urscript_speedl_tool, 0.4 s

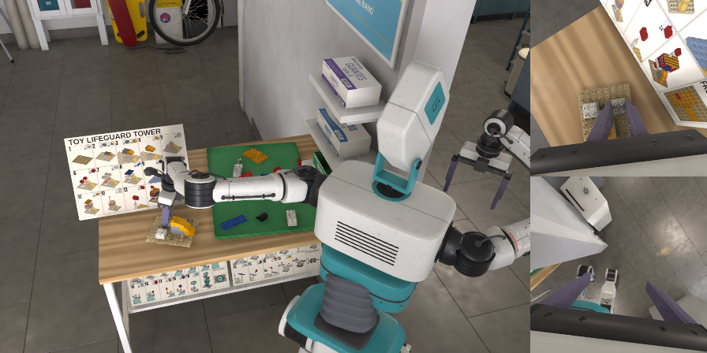R 635 943 1068, 0 100 0, 84 0 -54, 128. L -334 1219 1230, -20 98 3, 14 0 99, 30. Base. Camera 1246, 1 64 77, 100 -2 0

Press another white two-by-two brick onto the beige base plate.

speedl(in_tool([0.000, 0.000, 0.000, 0.00, 0.00, 0.00]), a=5) # right
rq_move(0) # right
speedl(in_tool([0.000, 0.000, 0.000, 0.00, 0.00, 0.00]), a=5) # left
rq_move(165) # left
set_base([0.000, 0.000, 0.000])
